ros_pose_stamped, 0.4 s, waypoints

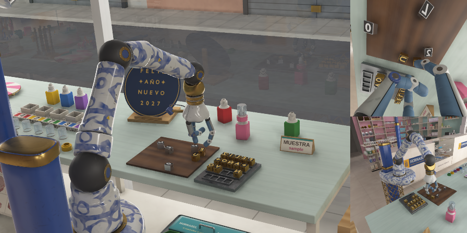R 559 -101 70, 0 1 -100, 94 -34 0, 36, tips 0 28 103, 20 11 147, -23 13 147. Base. Camera -1085 -830 938, 83 41 -39, 41 -91 -9
pose: {position: {x: 0.5586, y: -0.1012, z: 0.0698}, orientation: {x: -0.819, y: -0.574, z: -0.005, w: 0.004}}
gripper: {position: 0.0358}
thumb: {thumb_x: 0.0000, thumb_y: 0.0281, thumb_z: 0.1028}
index: {index_x: 0.0200, index_y: 0.0110, index_z: 0.1470}
middle: {middle_x: -0.0235, middle_y: 0.0129, middle_z: 0.1469}
base: {forward: 0.0000, left: 0.0000, turn_left: 0.000}

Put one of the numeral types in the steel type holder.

pose: {position: {x: 0.5945, y: -0.0708, z: 0.0589}, orientation: {x: -0.616, y: -0.788, z: -0.004, w: 0.001}}
thumb: {thumb_x: 0.0000, thumb_y: 0.0284, thumb_z: 0.1019}
index: {index_x: 0.0202, index_y: 0.0110, index_z: 0.1469}
middle: {middle_x: -0.0234, middle_y: 0.0128, middle_z: 0.1469}
